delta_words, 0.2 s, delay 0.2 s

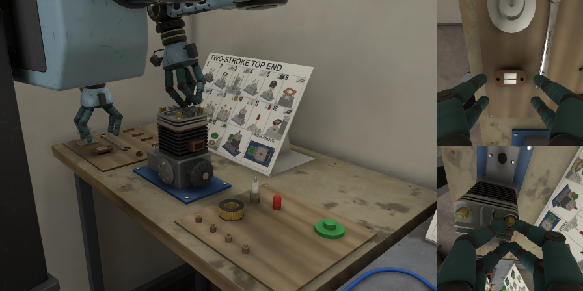R -68 217 919, 25 95 -18, 58 0 82, 7, tips 18 -12 130, 19 12 131, -19 4 131, -19 -6 130. L -341 349 1067, 0 100 0, 76 0 65, 64, tips 18 40 131, 19 -40 131, -19 -40 131, -19 40 131. Base. Camera 412, 0 34 94, 100 0 0

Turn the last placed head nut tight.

R left 14 near 6 cw 59 close 7t500512495i500480490m500481489r500519489 L right 0 open 1t500500500i500500500m500500500r500500500
